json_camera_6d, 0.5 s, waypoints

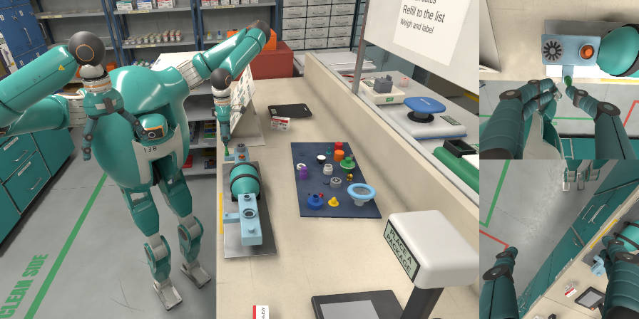R -317 -40 770, 4 84 54, 76 -38 52, 126, tips 0 -75 146, 12 74 147, -12 74 147. L -52 -75 1134, 4 84 55, 4 54 -84, 19, tips 0 19 145, 12 -17 146, -12 -18 146. Base. Camera 694, -5 -84 -54
{"right": {"position": [-0.317, -0.040, 0.770], "rotation": [-0.646, -0.392, 0.655, 0.762, -0.379, 0.525], "gripper": 0.126, "thumb": [0.000, -0.075, 0.146], "index": [0.012, 0.074, 0.147], "middle": [-0.012, 0.074, 0.147]}, "left": {"position": [-0.052, -0.075, 1.134], "rotation": [0.998, -0.062, 0.013, 0.044, 0.544, -0.838], "gripper": 0.019, "thumb": [0.000, 0.019, 0.145], "index": [0.012, -0.017, 0.146], "middle": [-0.012, -0.018, 0.146]}, "base": [0.000, 0.000, 0.000]}

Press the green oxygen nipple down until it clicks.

{"right": {"position": [-0.317, -0.040, 0.770], "rotation": [-0.646, -0.392, 0.655, 0.762, -0.379, 0.525], "gripper": 0.126, "thumb": [0.000, -0.075, 0.146], "index": [0.012, 0.074, 0.147], "middle": [-0.012, 0.074, 0.147]}, "left": {"position": [-0.052, -0.068, 1.139], "rotation": [0.998, -0.062, 0.012, 0.044, 0.546, -0.837], "gripper": 0.019, "thumb": [0.000, 0.018, 0.145], "index": [0.012, -0.017, 0.146], "middle": [-0.012, -0.018, 0.146]}, "base": [0.000, 0.000, 0.000]}
